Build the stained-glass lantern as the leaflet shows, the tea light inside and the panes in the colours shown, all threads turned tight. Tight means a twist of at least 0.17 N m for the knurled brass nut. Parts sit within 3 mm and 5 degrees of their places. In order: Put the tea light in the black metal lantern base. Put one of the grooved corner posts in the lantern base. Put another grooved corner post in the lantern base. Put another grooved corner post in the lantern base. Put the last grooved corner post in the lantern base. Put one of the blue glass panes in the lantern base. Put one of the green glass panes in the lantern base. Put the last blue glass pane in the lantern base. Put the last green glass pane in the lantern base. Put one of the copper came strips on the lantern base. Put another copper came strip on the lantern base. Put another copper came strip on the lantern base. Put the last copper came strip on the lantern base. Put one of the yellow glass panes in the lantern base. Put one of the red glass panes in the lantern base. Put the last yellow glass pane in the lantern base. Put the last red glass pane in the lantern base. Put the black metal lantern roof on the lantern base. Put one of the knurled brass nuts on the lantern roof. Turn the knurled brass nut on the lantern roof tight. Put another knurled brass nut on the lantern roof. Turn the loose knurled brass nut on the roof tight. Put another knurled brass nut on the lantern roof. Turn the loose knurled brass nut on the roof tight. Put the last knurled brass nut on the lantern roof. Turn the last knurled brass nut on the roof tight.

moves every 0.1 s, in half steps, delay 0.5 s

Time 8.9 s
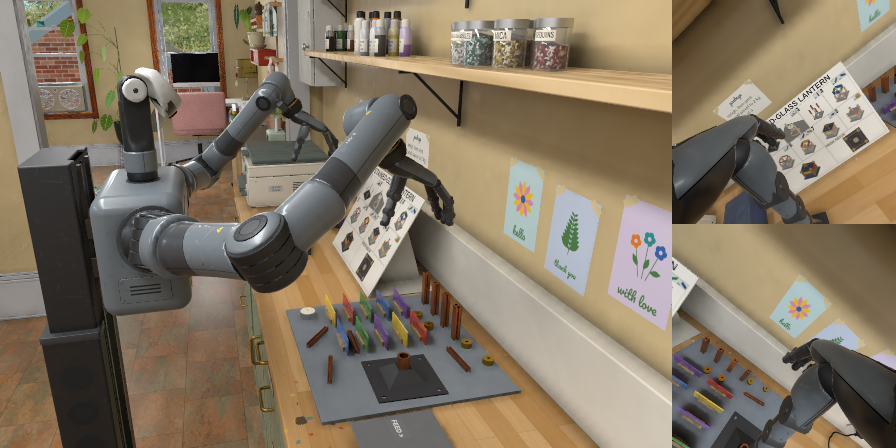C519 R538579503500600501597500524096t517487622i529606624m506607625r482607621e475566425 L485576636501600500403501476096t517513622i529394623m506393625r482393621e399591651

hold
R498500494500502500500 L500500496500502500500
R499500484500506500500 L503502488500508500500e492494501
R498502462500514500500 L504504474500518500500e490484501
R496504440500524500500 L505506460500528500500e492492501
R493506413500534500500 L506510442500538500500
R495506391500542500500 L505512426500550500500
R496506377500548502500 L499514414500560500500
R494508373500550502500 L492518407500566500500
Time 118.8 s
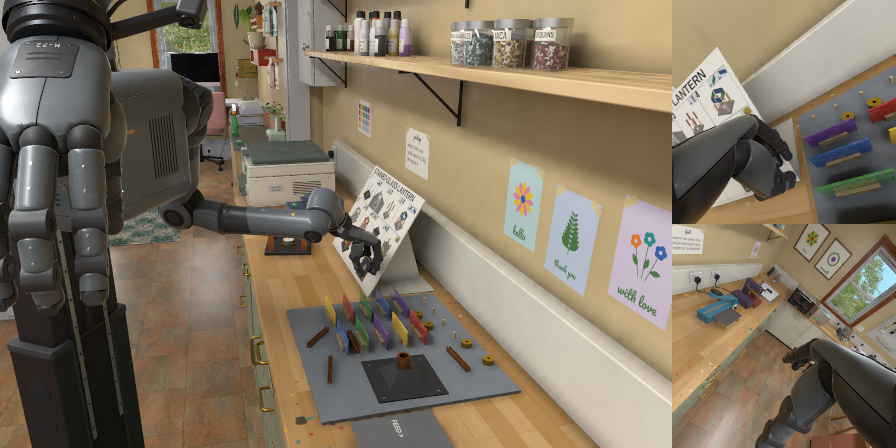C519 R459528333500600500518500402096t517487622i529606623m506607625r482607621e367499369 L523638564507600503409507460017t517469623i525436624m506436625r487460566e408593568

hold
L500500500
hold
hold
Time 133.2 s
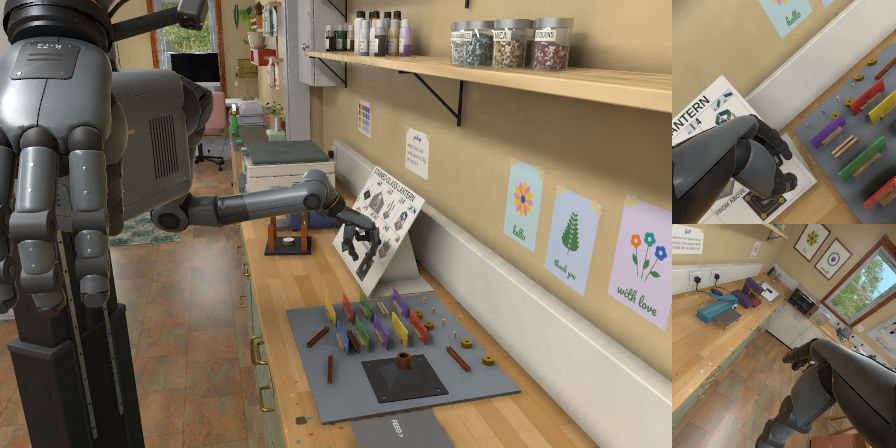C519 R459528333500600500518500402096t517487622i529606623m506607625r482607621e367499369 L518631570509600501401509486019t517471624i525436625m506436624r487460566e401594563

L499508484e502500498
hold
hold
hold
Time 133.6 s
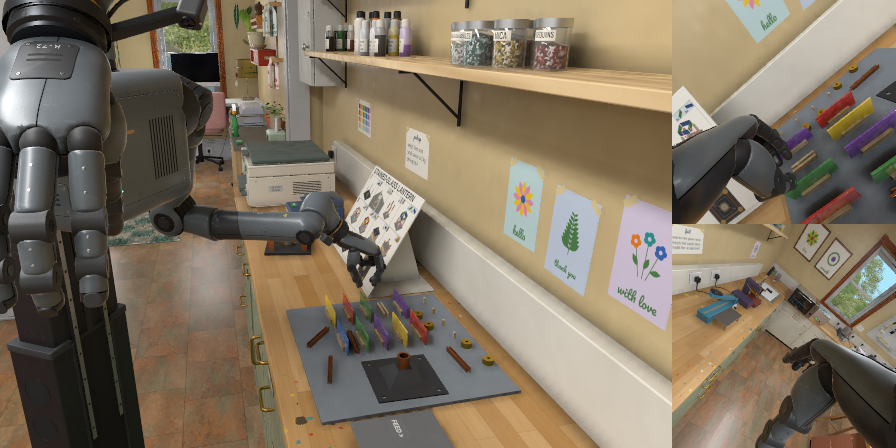C519 R459528333500600500518500402096t517487622i529606623m506607625r482607621e367499369 L519639551509600502403509480019t517471624i525436625m506436624r487460566e402595561

hold
hold
hold
L500510502500498500500
L500522502
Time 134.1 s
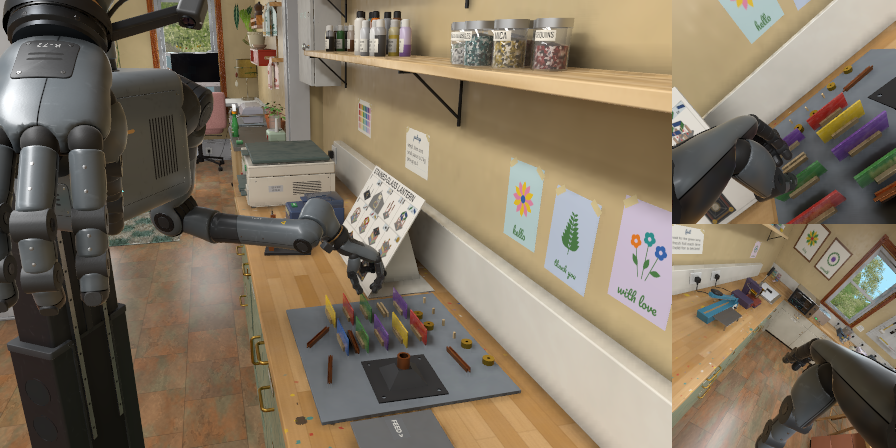C519 R459528333500600500518500402096t517487622i529606623m506607625r482607621e367499369 L519640549509600502403509479019t517471624i525436625m506436624r487460566e403595560

L500532500
L500538500e502498506
L500536502e501498510
L498528502e500500504
L498514500
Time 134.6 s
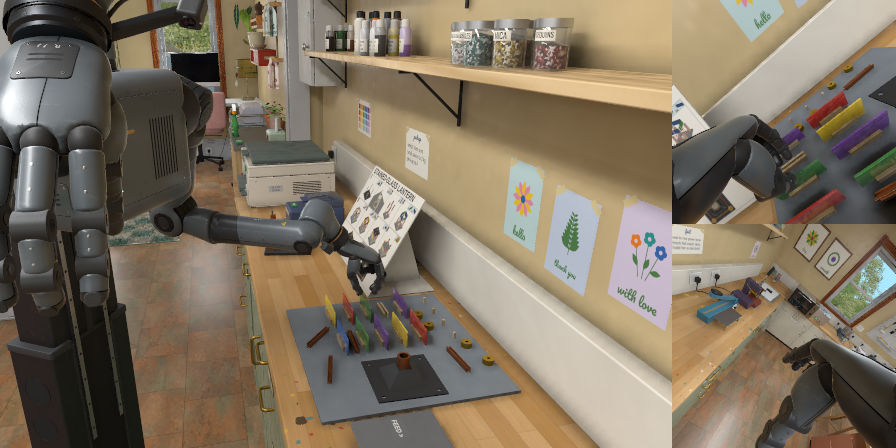C519 R459528333500600500518500402096t517487622i529606623m506607625r482607621e367499369 L519642549508600502403509479019t517471624i525436625m506436624r487460566e403595560

L500504500
hold
hold
Lt500497500i500503500m500502500
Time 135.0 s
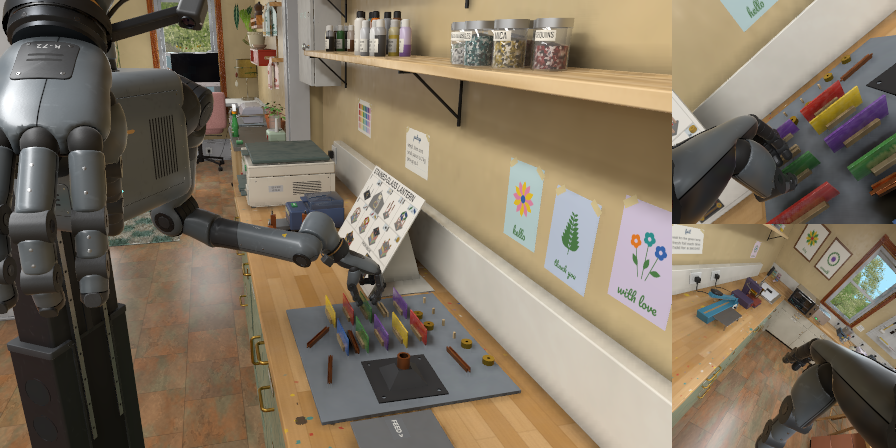C519 R459528333500600500518500402096t517487622i529606623m506607625r482607621e367499369 L519649549509600502403509479019t517471624i525436625m506436624r487460566e403595560

Lt500495500i499506500m500504500
Lt500495500m500504500
Lt500495500i499506500m500504500
Lt500495500i499506500m500504500
Lt500495500i499506500m500504500
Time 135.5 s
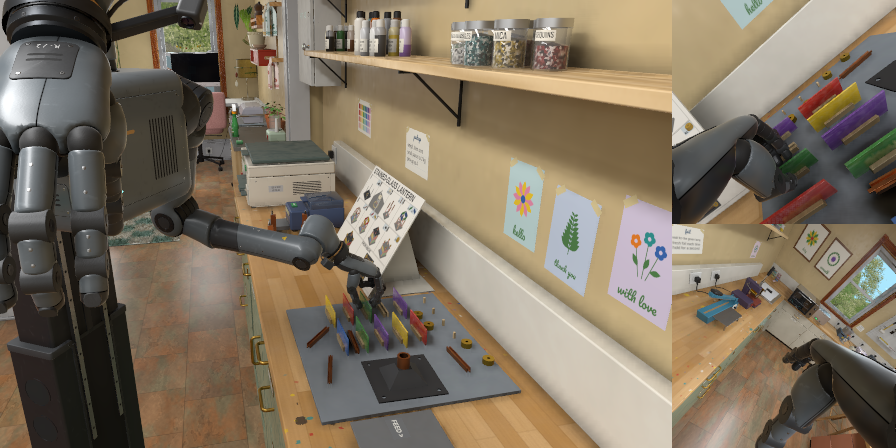C519 R459528333500600500518500402096t517487622i529606623m506607625r482607621e367499369 L519650549509600502403509479018t517470624i525436625m506436624r487460566e403595560

Lt500495500i500505499m500505500
Lt500500499i500502499m500505500
Lt500500499m500505500
Lt501493498i500505499m500501499
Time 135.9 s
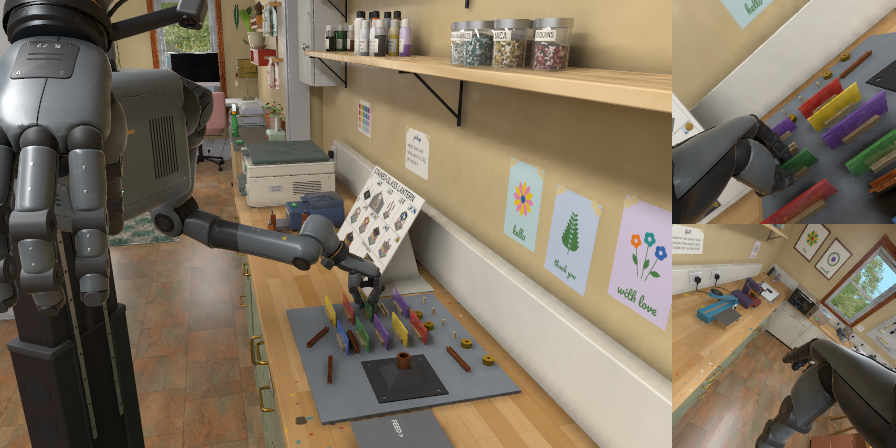C519 R459528333500600500518500402096t517487622i529606623m506607625r482607621e367499369 L519650549509600502403509479005t517464624i524444625m506441624r487460566e403595560

Lt502483495i499509497m500503497r500500498
Lt503475491i499512495m500507495r500500497
Lt503476490i499513494m500509495
Li499514494r500500497
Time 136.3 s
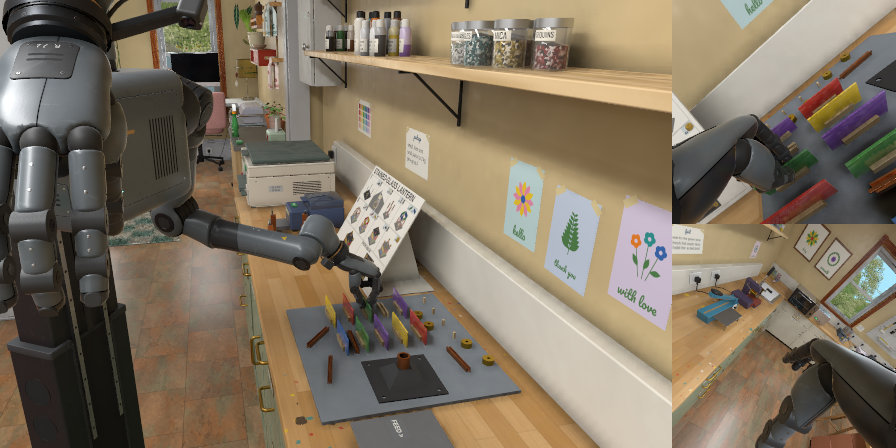C519 R459528333500600500518500402096t517487622i529606623m506607625r482607621e367499369 L519650549509600502403509479001t516464624i524446625m506447625r487460566e403595560

Lr500500497
hold
Lr500500497
L500498500
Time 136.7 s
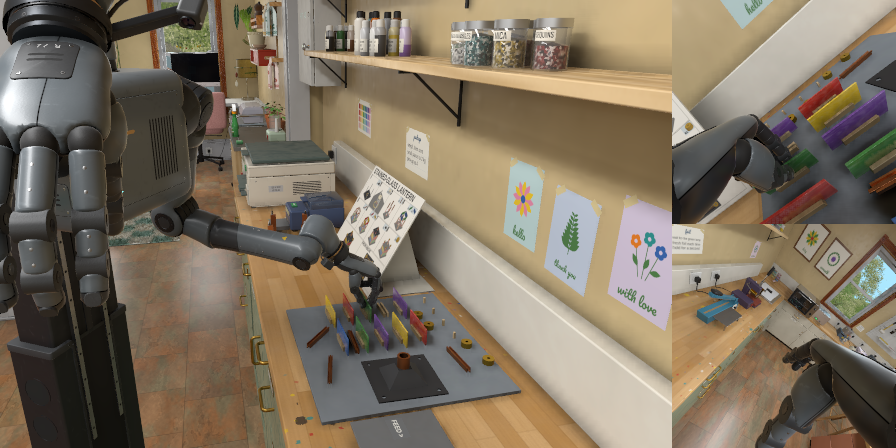C519 R459528333500600500518500402096t517487622i529606623m506607625r482607621e367499369 L519650549509600502403509479000t516460623i524447625m506446624r487460563e403595560

L500486500
L500472502r500499498
L500454506500496500500
L499442516498490500500
L497444540498478500500r500499499
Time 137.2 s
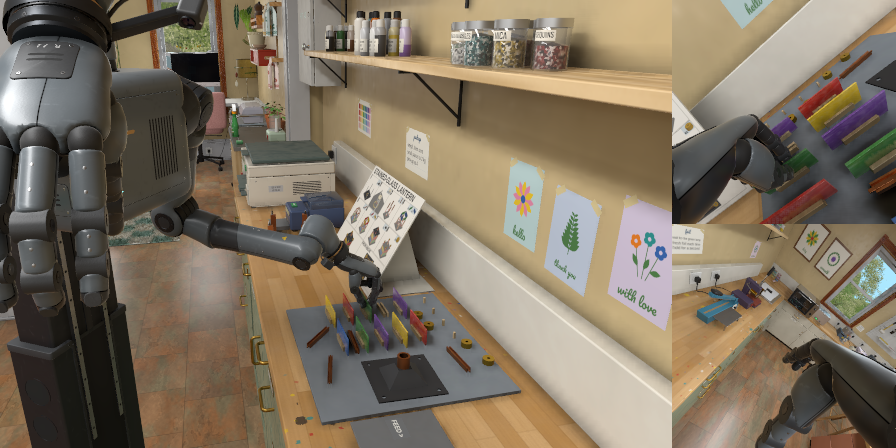C519 R459528333500600500518500402096t517487622i529606623m506607625r482607621e367499369 L519650549509600502403509479000t516460623i524446625m506446624r487460559e403595560

L496456566498466500500
L494458592498454502500e506500502
L489456612498446502500e513496521
L484456623500444500500e513496521
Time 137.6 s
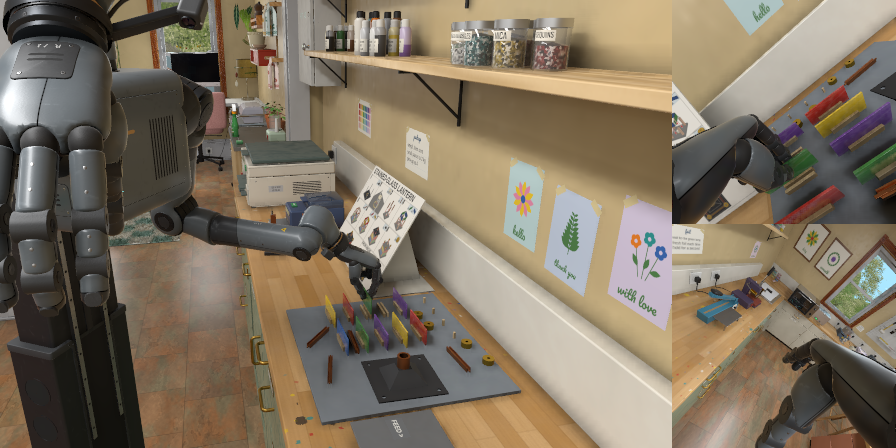C519 R459528333500600500518500402096t517487622i529606623m506607625r482607621e367499369 L519641551509600502404509475000t516460623i524446625m506446624r487459557e402595561

L478460627500444500500e513500511
L474464627500448500500
L468470624500452502500
L464474624500456502500
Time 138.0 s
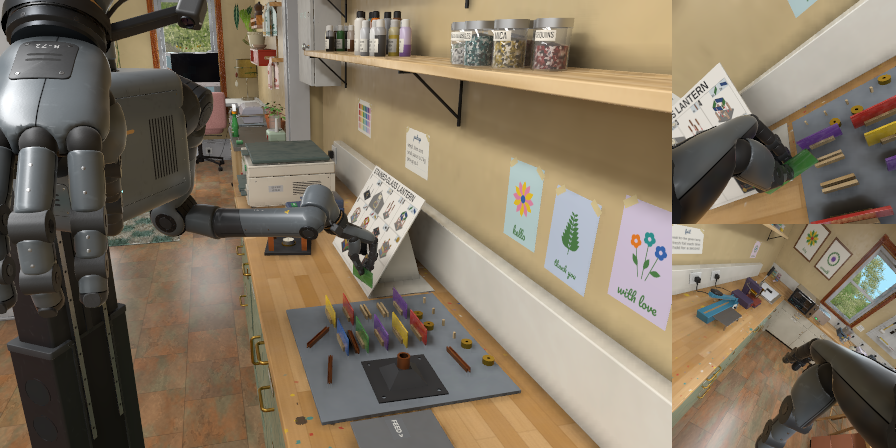C519 R459528333500600500518500402096t517487622i529606623m506607625r482607621e367499369 L517631569507600502416507446000t516460623i524447625m506446624r487458557e403595562

L460478628502458500500
L454482627502460500500e508490525
L450486625502462500500e508488531
L446488625502466500500
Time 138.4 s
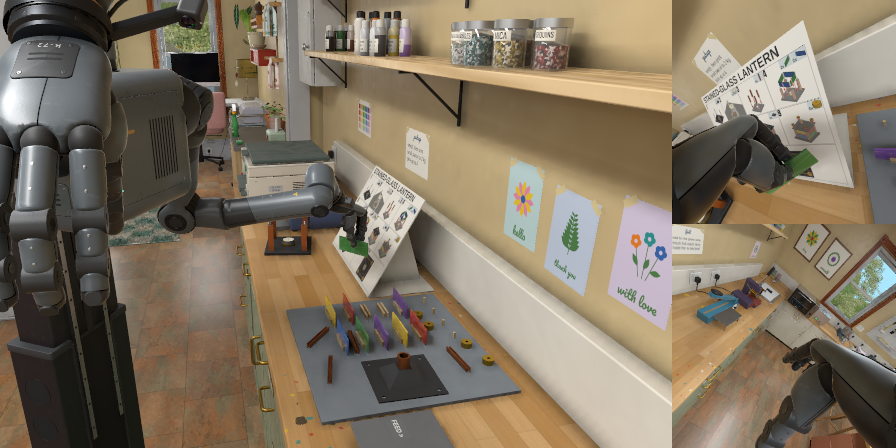C519 R459528333500600500518500402096t517487622i529606623m506607625r482607621e367499369 L511624596506600504443506418000t516460623i524447625m506446624r487458557e406595564

L442492621502470502500
L438496618502474502500
L437498616502476500500
L433502614502480500500e492478534
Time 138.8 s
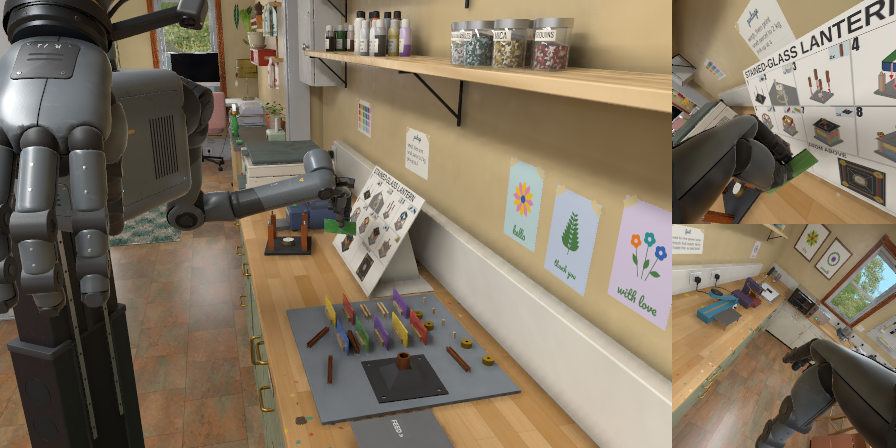C519 R459528333500600500518500402096t517487622i529606623m506607625r482607621e367499369 L501620626504600505472506404000t516460623i524447625m506446624r487458557e408593569

L427504612504482500500e488474535
L423508609504486502500
L419510605504490502500
L426510590504494502500
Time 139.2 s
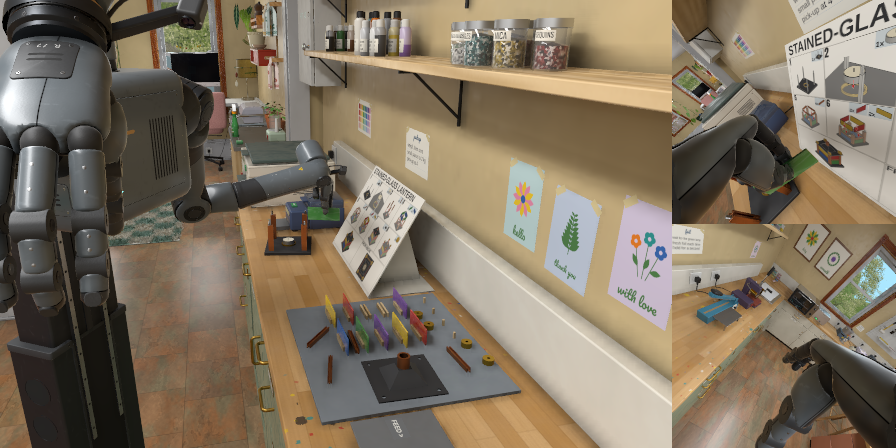C519 R459528333500600500518500402096t517487622i529606623m506607625r482607621e367499369 L487619652503600506491506401000t516460623i524447625m506446624r487458557e409590575

L435510574504496500500
L453508551t504478491i499515494r500499500
L472504530
L487502513502500502500
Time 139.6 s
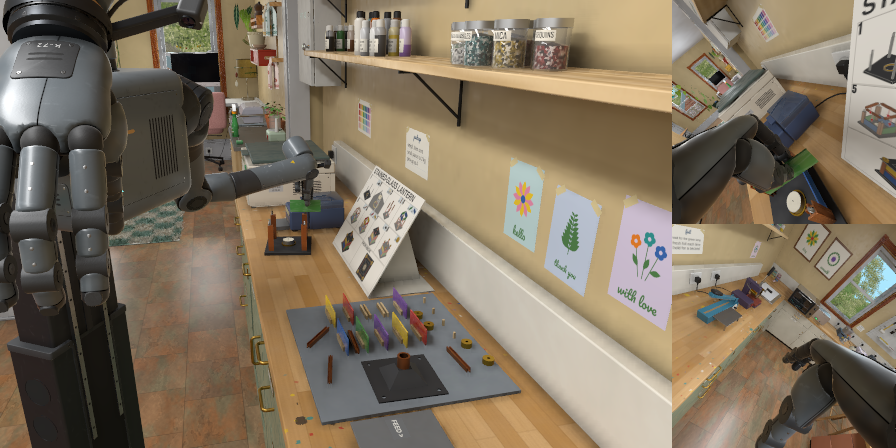C519 R459528333500600500518500402096t517487622i529606623m506607625r482607621e367499369 L473621672501600507500507400000t516460623i524447625m506446624r487458557e407585582

hold
hold
hold
hold
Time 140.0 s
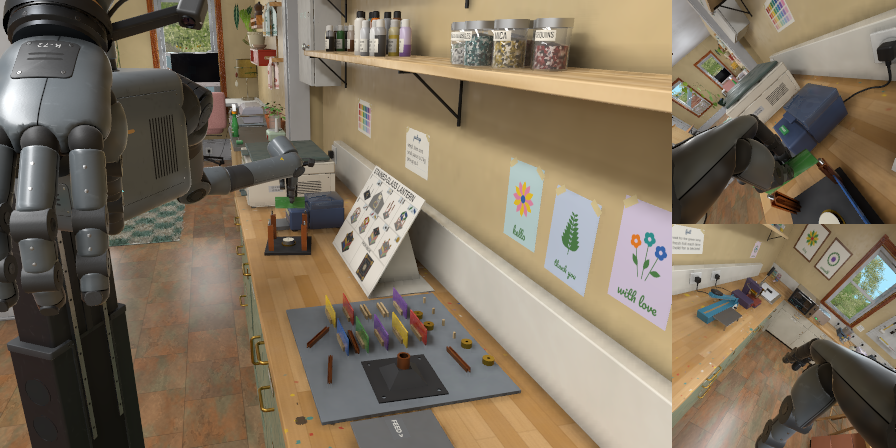C519 R459528333500600500518500402096t517487622i529606623m506607625r482607621e367499369 L462622685500600509502509400000t516460623i524447625m506446624r486457557e406582585

hold
hold
L502506500498498502500
L502514500498496506500
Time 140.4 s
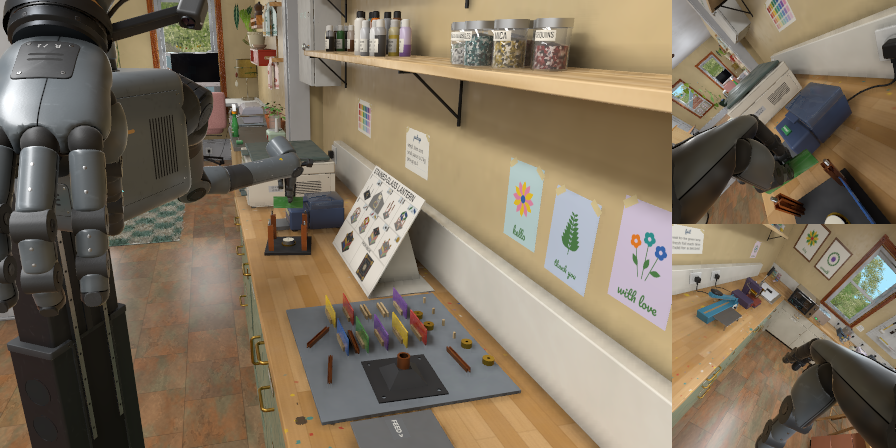C519 R459528333500600500518500402096t517487622i529606623m506607625r482607621e367499369 L462622685500600509502509400000t516460623i524447625m506446624r486457557e406582585

L504518500498496506500
L504518500500496504500
L500518500500498502500
L500514500
L500508500
L504504500
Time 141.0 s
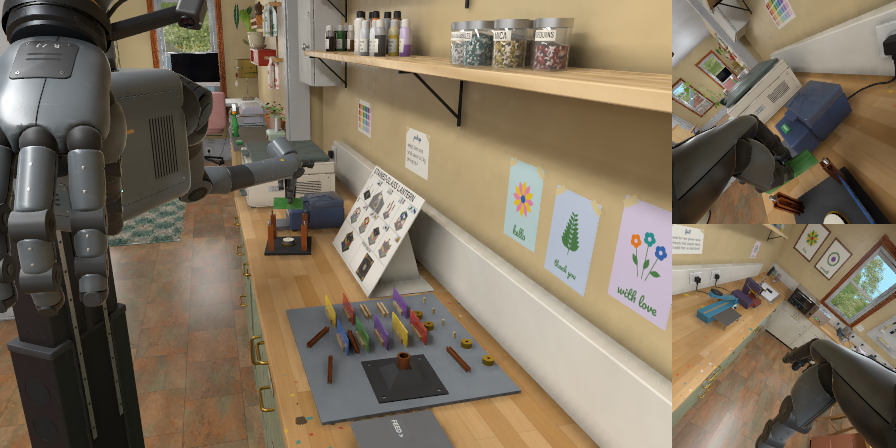C519 R459528333500600500518500402096t517487622i529606623m506607625r482607621e367499369 L462624685497600508503508400000t516460623i524447625m506446624r486457557e408582586

L504504500
L502506500500500498500
L500508500500500496500
L498508500
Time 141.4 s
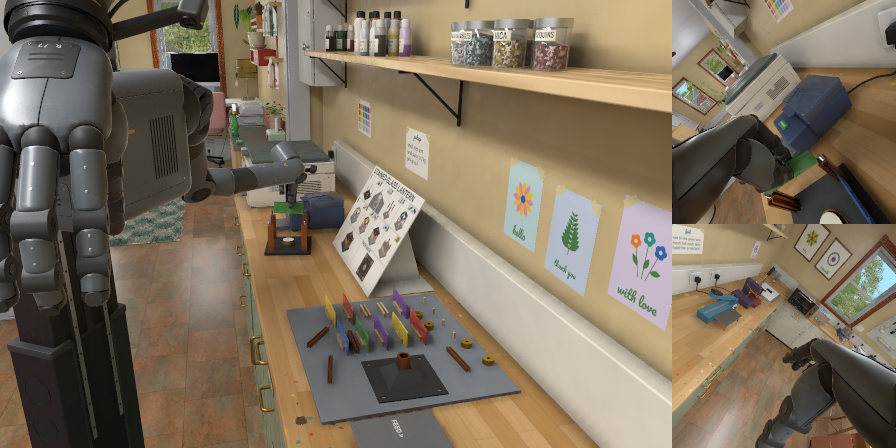C519 R459528333500600500518500402096t517487622i529606623m506607625r482607621e367499369 L463628685496600508504508400000t516460623i524447625m506446624r486457557e409582586

L498504500500500498500
L500502498
hold
hold
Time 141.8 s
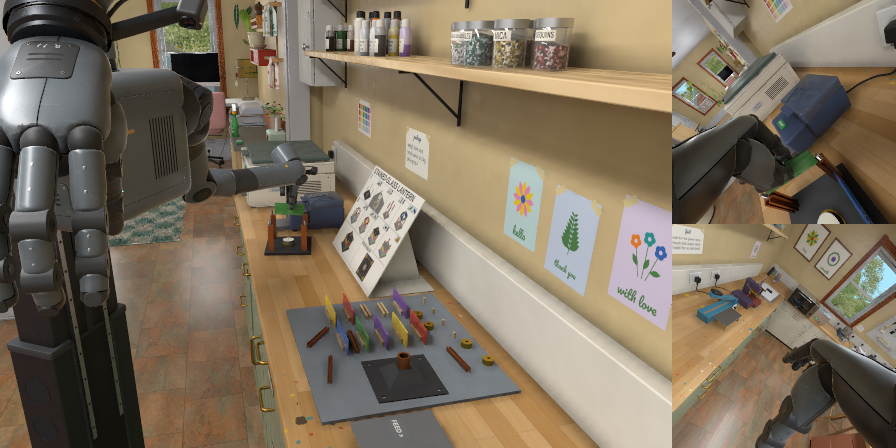C519 R459528333500600500518500402096t517487622i529606623m506607625r482607621e367499369 L463629685496600508504508400000t516460623i524447625m506446624r486457557e409582585

hold
hold
L502498500
hold
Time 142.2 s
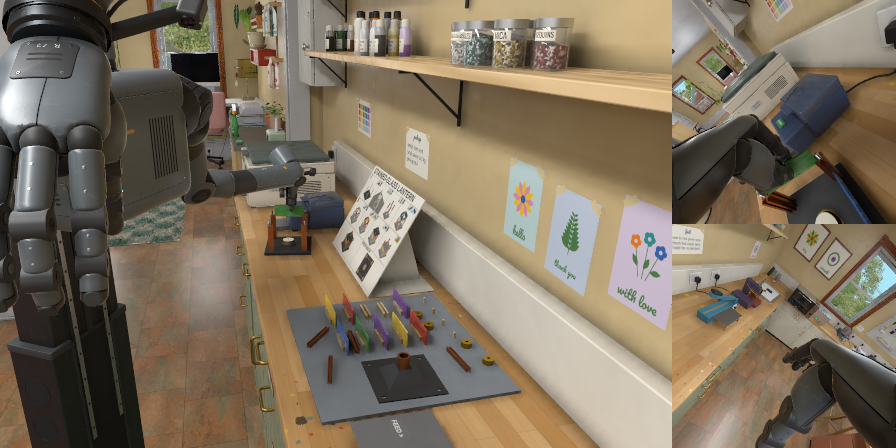C519 R459528333500600500518500402096t517487622i529606623m506607625r482607621e367499369 L463630685498600508504508400000t516460623i524447625m506446624r486457557e409583585

hold
hold
L498506500500500496500
L496514500501500492500
L496524500
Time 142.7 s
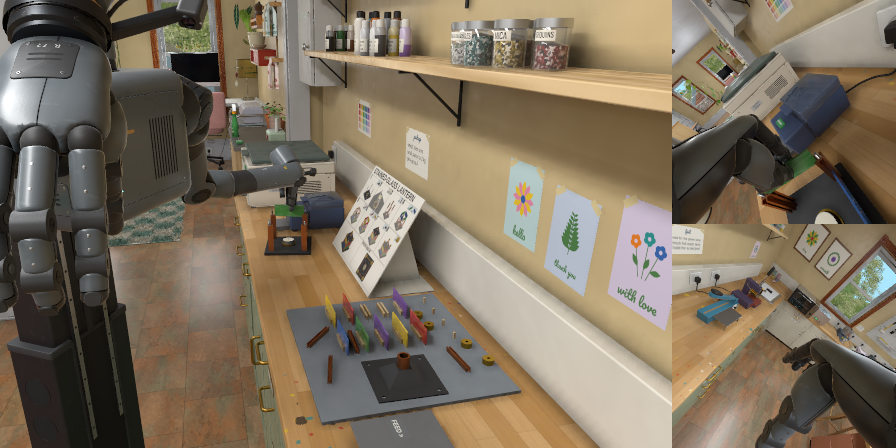C519 R459528333500600500518500402096t517487622i529606623m506607625r482607621e367499369 L463630685498600508504508400000t516460623i524447625m506446624r486457557e409583585

L496534500500500496500t505478491i499515493
L498554500
L498566500
L500558502
L500542500
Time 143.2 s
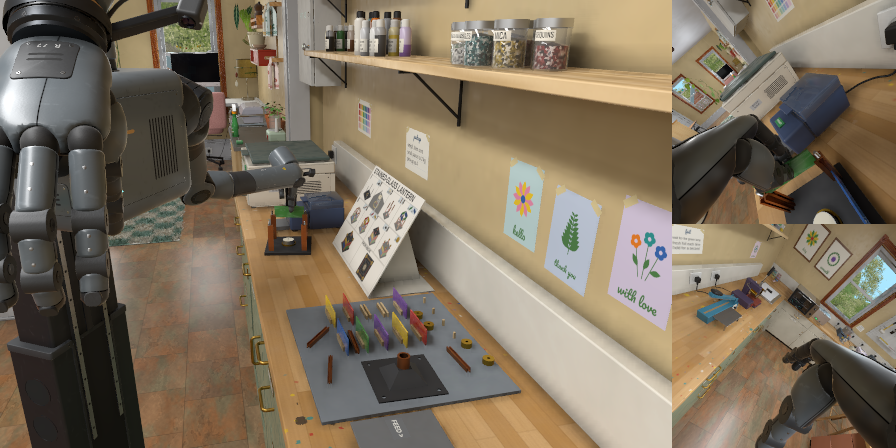C519 R459528333500600500518500402096t517487622i529606623m506607625r482607621e367499369 L463632685501600508505508400000t516460623i524447625m506446624r486457557e409584584

L500528500
L500518500
L500508500
hold
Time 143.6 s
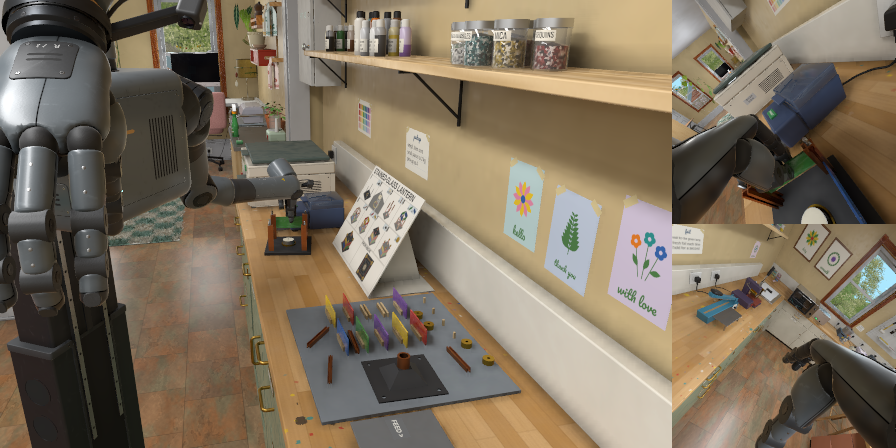C519 R459528333500600500518500402096t517487622i529606623m506607625r482607621e367499369 L462643684502600508505507400000t517460623i524447625m506446624r486457557e412585583

hold
hold
Lt503483494i499511496m500507497
Lt501494498i500504499m500502499
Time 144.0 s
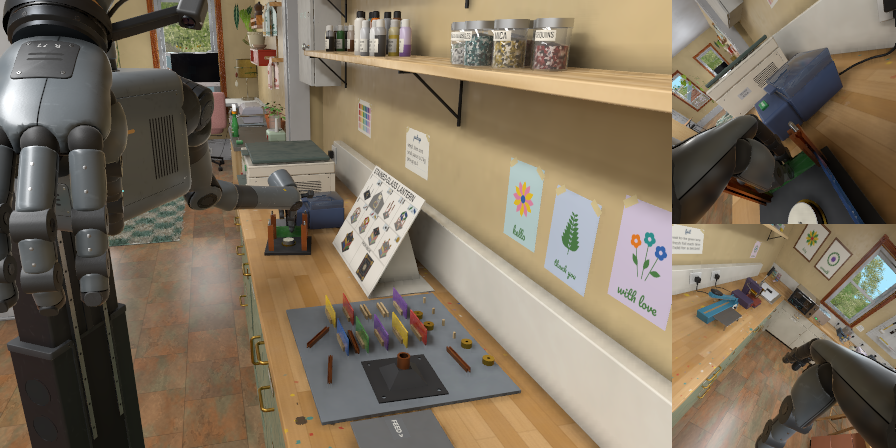C519 R459528333500600500518500402096t517487622i529606623m506607625r482607621e367499369 L463649685502600508504508400000t517460623i524447625m506446624r486457557e414586582

Lt500501500i500499500m500499500
Lt500501500m500499500
Lt500501500i500498500m500498500
Lt500502500i500498500m500498500
Lt500505500i501493500m500494500r500501501
Lt500507500i501492499m500493500r500501505
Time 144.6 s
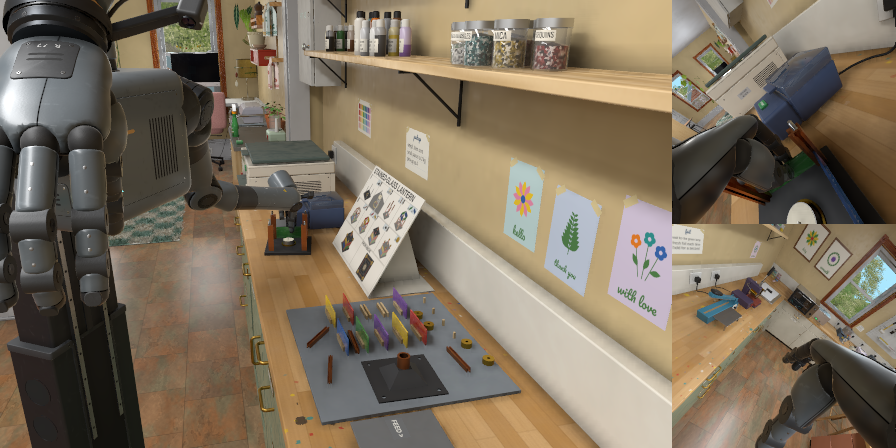C519 R459528333500600500518500402096t517487622i529606623m506607625r482607621e367499369 L462649684502600508504508400000t516462624i524446625m506445624r486457557e414586582

Lm500495500r500503507
Lr500502507
Lr500501505
hold
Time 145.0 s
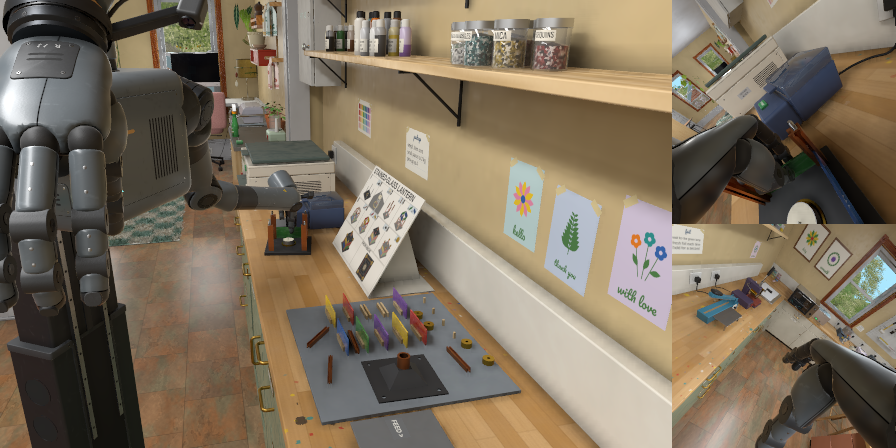C519 R459528333500600500518500402096t517487622i529606623m506607625r482607621e367499369 L462649684502600508504508400004t516464624i524444625m506443624r486457557e414586582

hold
Lr500500501
hold
hold
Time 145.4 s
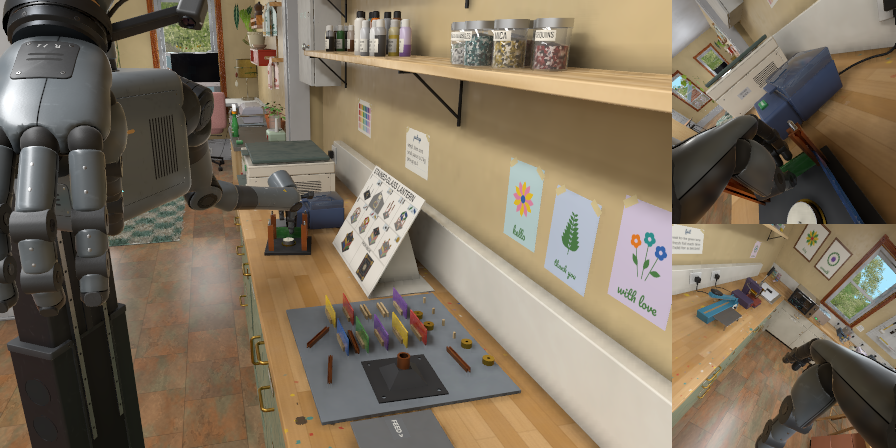C519 R459528333500600500518500402096t517487622i529606623m506607625r482607621e367499369 L462649684502600508504508400017t516470624i525436624m506437624r487460564e414586582

L500488500e490496505
L500470500
L500442500
L500420498
L502408494500504500500
L505410490500514502500t500501500i500499500m500498500
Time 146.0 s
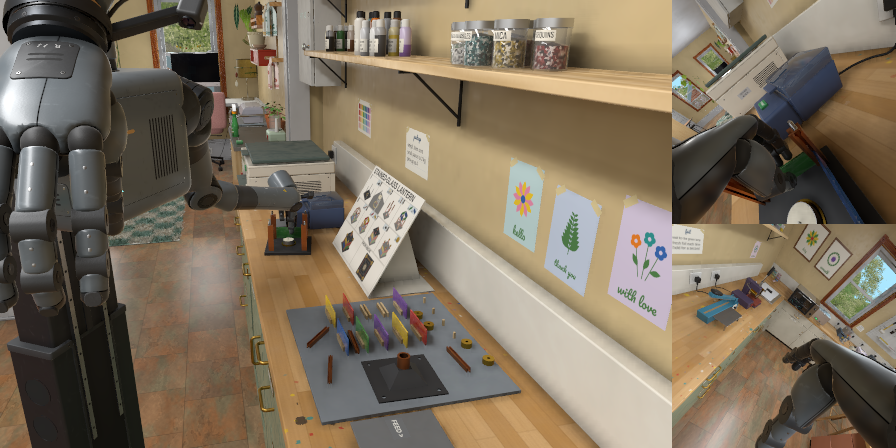C519 R459528333500600500518500402096t517487622i529606623m506607625r482607621e367499369 L462647685502600508505508400017t516470624i525436624m506437624r487460567e413585583

L513428477498532504500
L520446461498552506500
L525458446500566506500e432470502
L530460432500576506500
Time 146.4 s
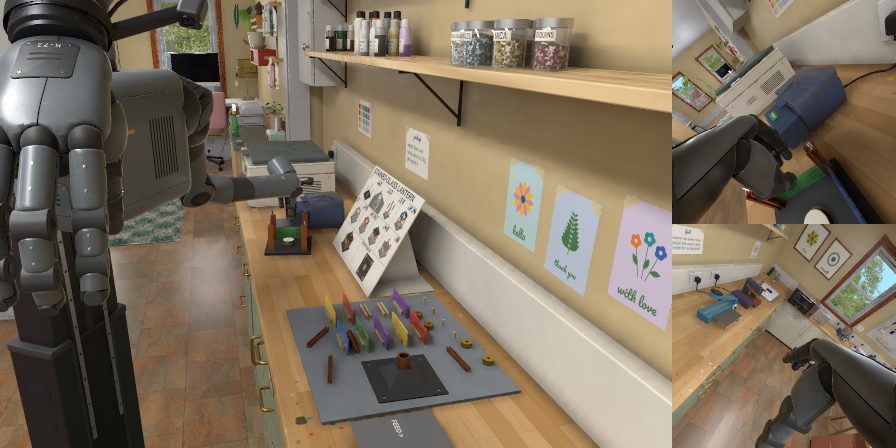C519 R459528333500600500518500402096t517487622i529606623m506607625r482607621e367499369 L463633684502600508504508400017t516470624i525436624m506437624r487460567e408584584

L531464420498578506500
L534468414496578506500
L534472408496578506500
L536474404496580506500e467462510
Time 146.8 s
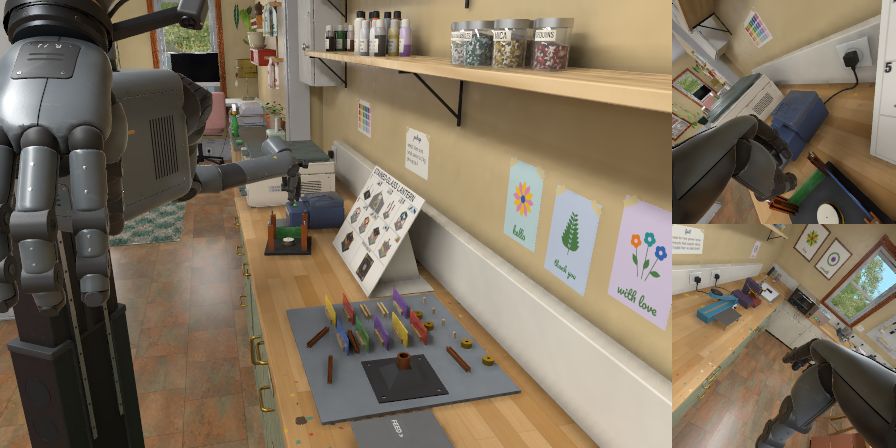C519 R459528333500600500518500402096t517487622i529606623m506607625r482607621e367499369 L467619675501600508463508407019t516471624i525435624m506435624r487460567e396579584

L535478398496580506500e484482503
L535480394496578506500e500504498
L533484388496578506500e506502504
L535486384496578506500e507490514
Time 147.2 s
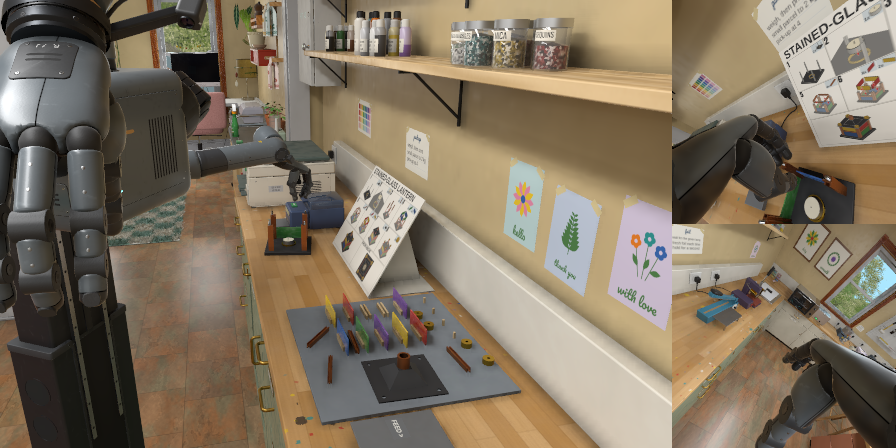C519 R459528333500600500518500402096t517487622i529606623m506607625r482607621e367499369 L474612656500600506418503442019t516471624i525435624m506435624r487460567e384570586

L536492382494580506500
L534496382494578506500
L534500378494578504500
L532504378494578504500
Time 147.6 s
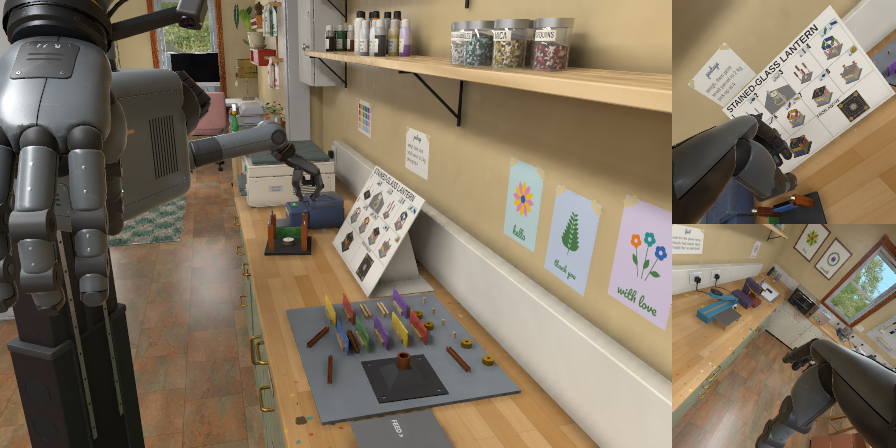C519 R459528333500600500518500402096t517487622i529606623m506607625r482607621e367499369 L480608636499600505401499489019t516471624i525435624m506435624r487460567e382568586

L532508376494578506500
L532510378494578506500
L530514378492578503500
L530518380492578503500
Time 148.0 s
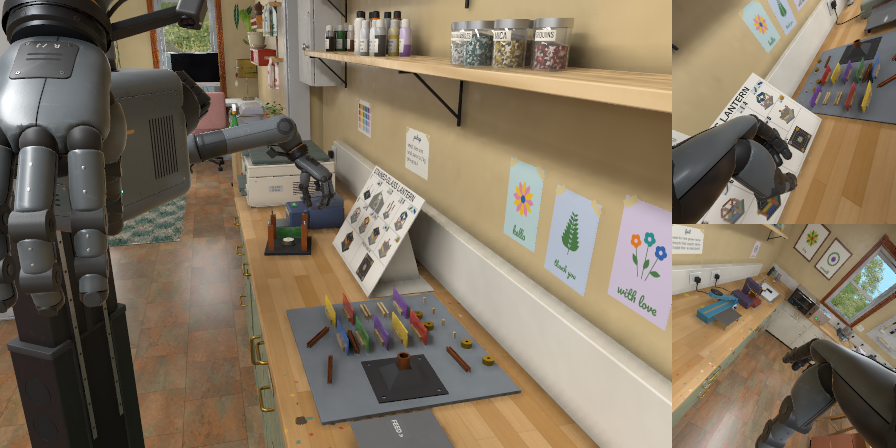C519 R459528333500600500518500402096t517487622i529606623m506607625r482607621e367499369 L488607607498600504415496552019t516471624i525435624m506435624r487460567e386565591

L527522384494578504500
L525526385494578504500
L525530387494576504500
L523534389492576501500e616500497
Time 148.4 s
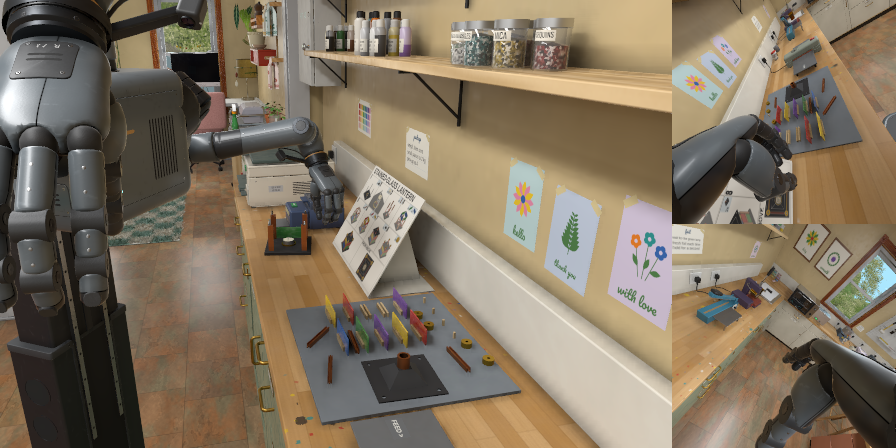C519 R459528333500600500518500402096t517487622i529606623m506607625r482607621e367499369 L493609584496600502451496587019t516471624i525435624m506435624r487460567e399565598

L519540395492576501500
L516542403492576501500
L514546409492576501500
L512550413492576501500
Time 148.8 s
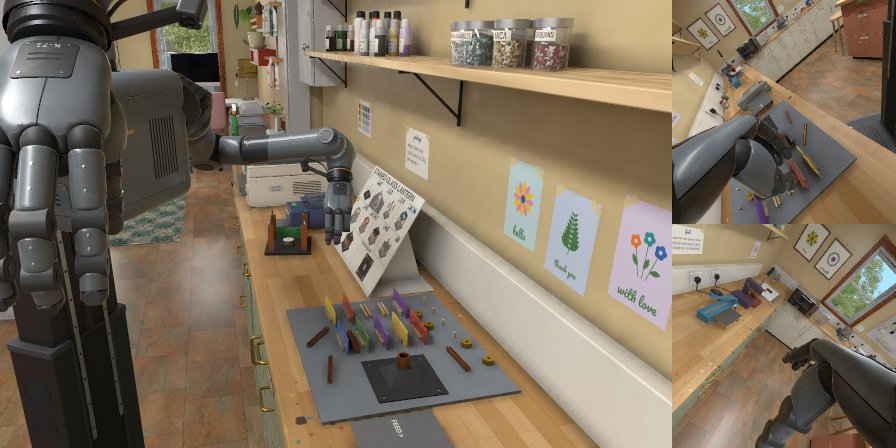C519 R459528333500600500518500402096t517487622i529606623m506607625r482607621e367499369 L499614559494600501507499600019t516471624i525435624m506435624r487460567e421566601

L509554418492574499500e592522434
L507556428492570499500e584508437
L504550444494560500500e571496448
L501540460494548500500e559490460
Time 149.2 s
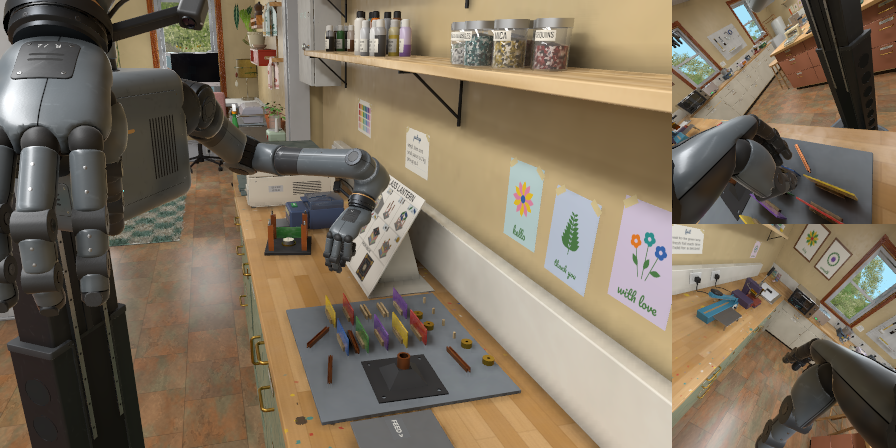C519 R459528333500600500518500402096t517487622i529606623m506607625r482607621e367498369 L503625535492600500566506575019t516471624i525435624m506435624r487460567e445569594

L500528474496534500500e538494470
L499518486498520500500
L499508492
hold
